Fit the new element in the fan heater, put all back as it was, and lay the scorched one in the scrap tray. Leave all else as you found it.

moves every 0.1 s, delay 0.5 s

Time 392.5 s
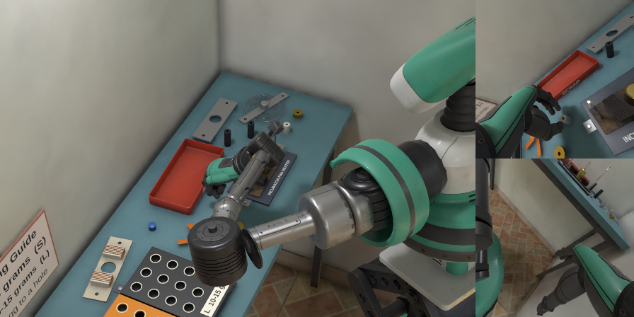C545 R615854578500600500401500517096t515488623i521606624m504606625r488607622l472604602e710784538 L491812541499600500591501458020t515471625i524436626m506436625r490460566l479461559e490750449

Lt500517488r500447497l490428493
Lt502507494r503476491l498462482
Lt501502498m500497498r503489494l502489490
L501499501500502500500t501494505i500504504m500505504r502501503l504504504
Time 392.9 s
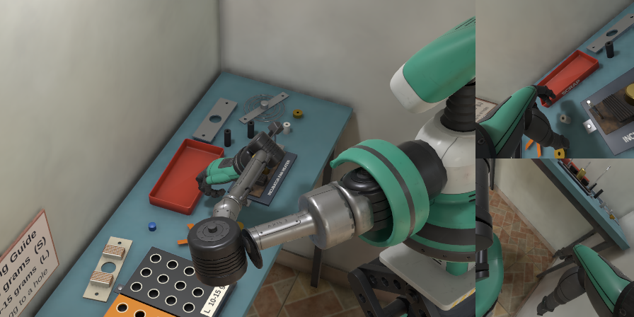C545 R615854578500600500401500517096t515488623i521606624m504606625r488607622l472604602e710784538 L491812541499600500591501458096t513511623i524391620m506399623r487446602l479460583e490750449

L503496504500506500500t501488509i500510509m500511509r501511509l503508508
L506493507500510500500i500512510m500512510
L509490510500515500500t500490507i500513510m500511509r500513509l501510508
L510488512500518500500t500494504i500514509m500512508r500512507l500510507
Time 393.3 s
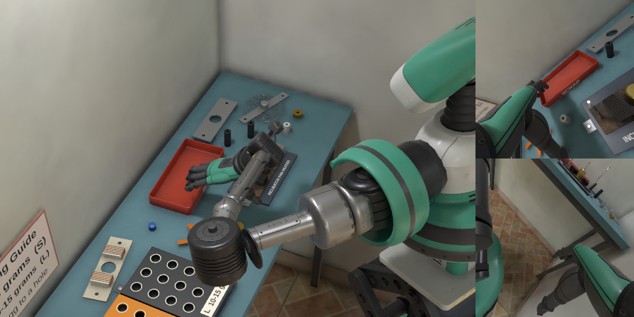C545 R615854578500600500401500517096t515488623i521606624m504606625r488607622l472604602e710784538 L491812541499600500591501458096t514536607i521371607m504370608r486374608l468379589e490750449

L511488513501518500500t500495503i500508505m500511507r500506503l500504503
L511489513501518500500t500496502i500508504m500506503r500505503l500503503
L511489513500518500500t500496502m500504502r500502501
L510488513500519500500t500494503m500501500
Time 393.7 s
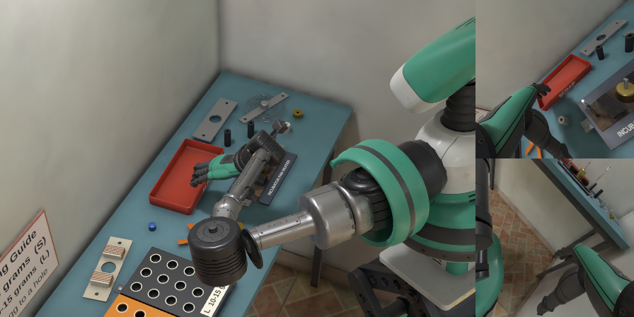C545 R615854578500600500401500517096t515488623i521606624m504606625r488607622l472604602e710784538 L493810543499600500586500448096t515526615i521380616m504381617r488382615l472386595e490750449

L511488513501519500500t500496501i500505502m500504501
L511488512501518500500t500501499i499500500m500501500e499495503
L511489512501518500500t500497501i500501500e499495506
L511489513501518500500t500486504i500505502m500503501
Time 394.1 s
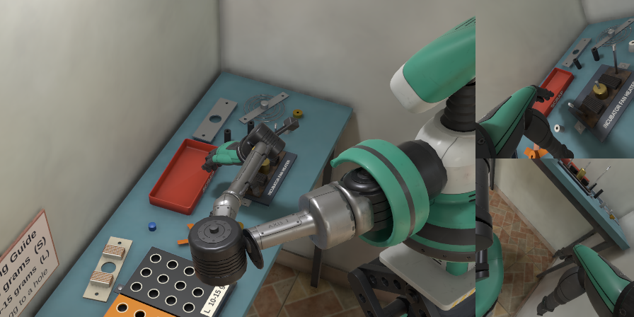C545 R615854578500600500401500517096t515488623i521606624m504606625r488607622l472604602e710784538 L498805549499600500568501427096t515519619i521393624m504392624r488391621l472393600e490749449

L511490513500518500500t500498502i500499500m500499500
L511489513500519500500t500502500i500497499
L511489513501519500500t500505499
L511490513501518500500
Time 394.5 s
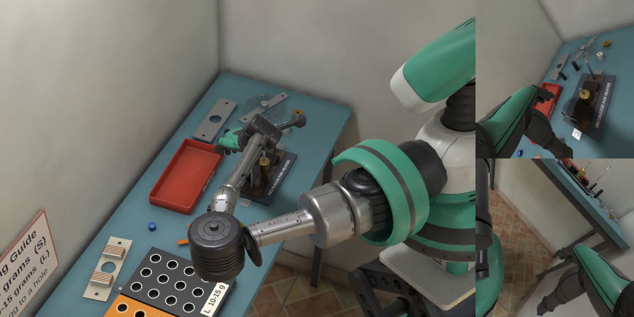C545 R615854578500600500401500517096t515488623i521606624m504606625r488607622l472604602e710784538 L503800555499600501545502411096t515516621i521396625m504394625r488393621l472396603e490748450

L512490514500518500500
L512491514500518500500
L512492514501518499500
L511496513501518499500e497498516
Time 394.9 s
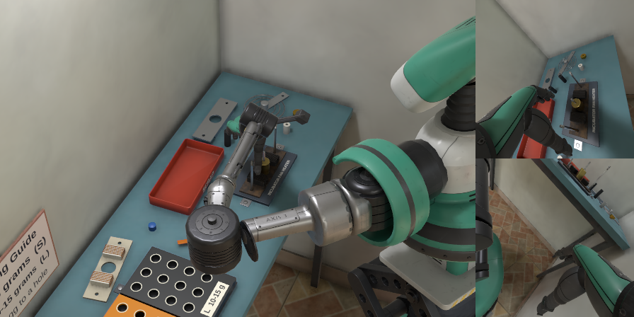C545 R615855578500600500401500517096t515488623i521606624m504606625r488607622l472604602e710784538 L508796560499600501518502402096t515513623i521395624m504394625r488393621l472396603e489747453

L509503511500519500500
L507513508500516500500
L503524504
L501531501501502500500t500504498i500497498m500497498r500497498l500496497
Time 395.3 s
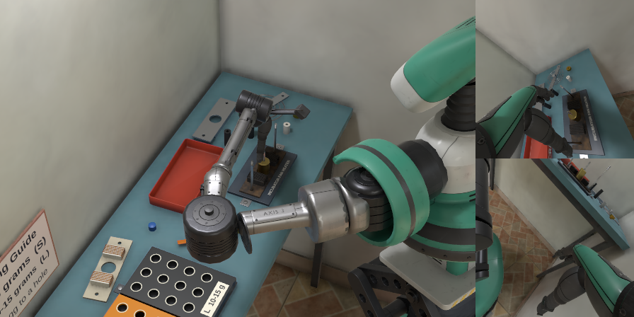C545 R615855578500600500401500517096t515488623i521606624m504606625r488607622l472604602e710784538 L513792566499600502490502400096t515513623i521393624m504393625r488393621l472396603e487747459

L500535499t500505497i500495497m500495497r500495497
L500535499l500496497
L501534500
L501530500m501498500r500499500
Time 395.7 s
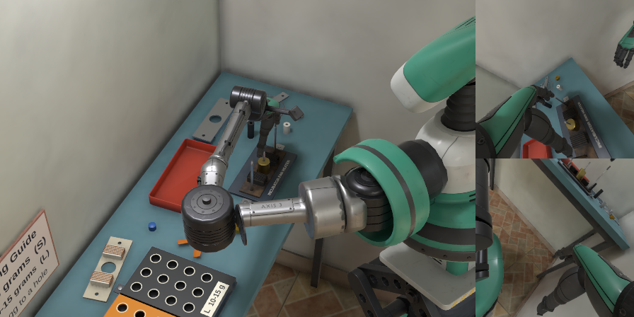C545 R615855578500600500401500517096t515488623i521606624m504606625r488607622l472604602e710784538 L516795571500600502466502406096t515513623i521393624m504393625r488393621l472396603e486748466

L501523500m501498500
L501516499
L501511499
L500508500e499499503
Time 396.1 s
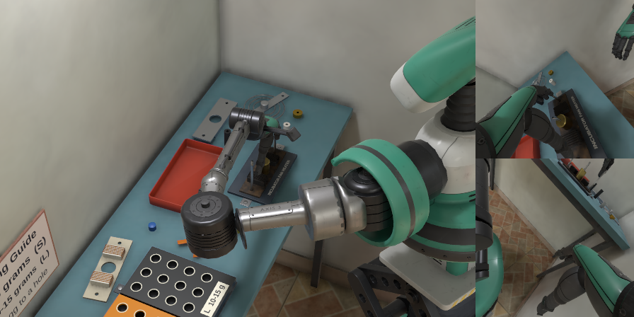C545 R615854578500600500401500517096t515488623i521606624m504606625r488607622l472604602e710784538 L516810571500600503466503406096t515518620i521389621m503389622r488388618l473395602e486752466

Lm502500500
Lm502501500
hold
Lt500496502i500504502m501506502r500505503l499505503
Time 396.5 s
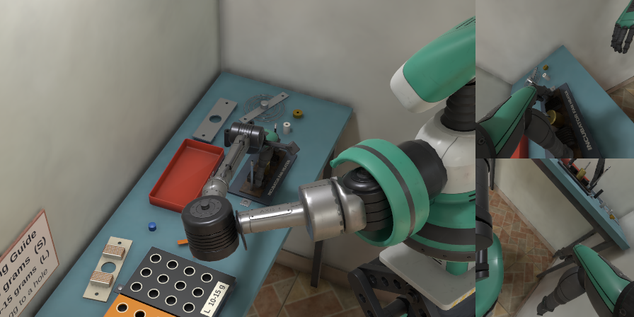C545 R615854578500600500401500517096t515488623i521606624m504606625r488607622l472604602e710784538 L516819571501600503466503406096t515517620i521389621m503387622r488387619l473395602e487756467

Lt500491504i500509504m500511503r500511503
Lt500489504i500511504m500512502r500513502l499505503
Lt500491503i500510503m500510501r500510501l500502501
Lt500497500i500498499m500502501r500501501l500499499
Lt500480503i500504501m500505501r500504501
